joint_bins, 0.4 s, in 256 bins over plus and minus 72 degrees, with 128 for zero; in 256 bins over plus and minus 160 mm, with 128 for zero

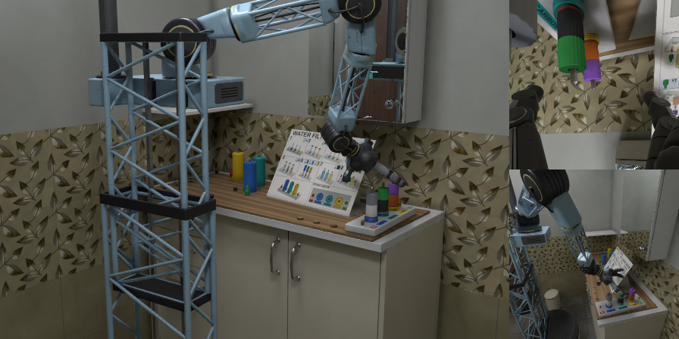R joints 69 72 27 120 -20 -51 -114, 624 -383 1039, 79 -24 -56, 38 91 14, 151, tips 0 -88 176, 30 124 157, 0 86 179, -30 124 158. Torso joints 853. Base. Camera -1356 -1179 1493, 81 54 -20, 56 -83 0

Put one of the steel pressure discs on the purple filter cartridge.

117 120 131 142 156 123 126 204 128 137 127 128 128 128 128 117 128 128 128 128 128 128 128 128
